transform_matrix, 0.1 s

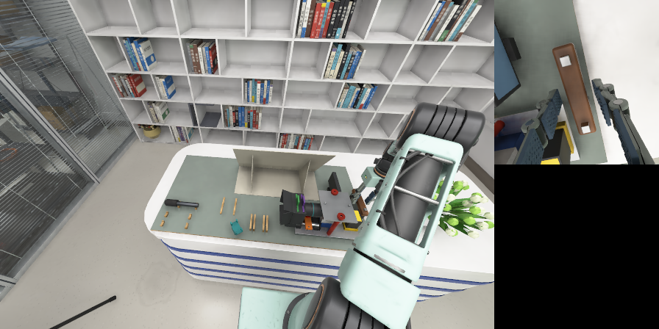R 525 -315 77, -1 0 -100, 3 -100 0, 49. Base. Camera 0 144 787, 69 7 -72, 11 -99 0
matrix: 1.000 0.030 -0.006 0.525 0.030 -1.000 0.000 -0.315 -0.006 -0.001 -1.000 0.077; gripper: 0.049
base: 0.000 0.000 0.000

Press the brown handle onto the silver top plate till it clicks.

matrix: 1.000 0.030 -0.003 0.525 0.030 -1.000 -0.001 -0.315 -0.003 0.001 -1.000 0.067; gripper: 0.048
